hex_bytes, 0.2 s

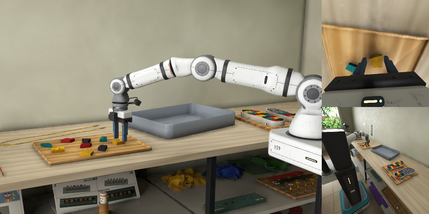R -169 459 1698, -1 100 0, 65 0 -76, 52. Base. Camera 492, 0 19 98, 100 -1 0

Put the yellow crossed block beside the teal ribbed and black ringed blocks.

7FF7FE82980080080087E800800800
